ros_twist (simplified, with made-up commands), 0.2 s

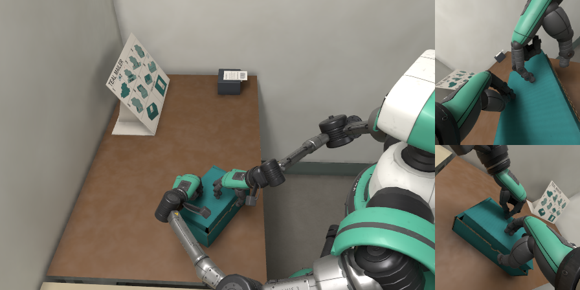R 453 6 107, 13 1 -99, 99 2 13, 54, tips 15 13 124, 24 81 125, 7 82 125, -10 40 66, -22 39 59. L 559 31 99, 7 -36 -93, -18 92 -36, 0, tips 17 -55 117, 26 -47 124, 6 -48 123, -10 -42 60, -21 -41 54. Base. Camera 148 605 1028, 35 -61 -71, -88 -48 -2

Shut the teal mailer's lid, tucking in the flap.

right_twist: {linear: {x: -0.025, y: -0.010, z: -0.032}, angular: {x: 0.01, y: 0.22, z: -0.02}}
right_gripper: {position: 0.054}
right_thumb: {thumb_x: 0.000, thumb_y: 0.000, thumb_z: 0.000}
right_index: {index_x: 0.000, index_y: 0.000, index_z: 0.000}
right_middle: {middle_x: 0.000, middle_y: 0.000, middle_z: 0.000}
right_ring: {ring_x: 0.000, ring_y: 0.000, ring_z: 0.000}
right_little: {little_x: 0.000, little_y: 0.000, little_z: 0.000}
left_twist: {linear: {x: -0.007, y: -0.001, z: -0.017}, angular: {x: 0.00, y: 0.00, z: 0.00}}
left_gripper: {position: 0.000}
left_thumb: {thumb_x: -0.015, thumb_y: 0.079, thumb_z: 0.045}
left_index: {index_x: 0.013, index_y: -0.037, index_z: 0.019}
left_middle: {middle_x: 0.004, middle_y: -0.039, middle_z: 0.027}
left_ring: {ring_x: 0.000, ring_y: -0.002, ring_z: -0.006}
left_little: {little_x: -0.001, little_y: -0.002, little_z: -0.005}
cmd_vel: {linear: {x: 0.000, y: 0.000}, angular: {z: 0.00}}
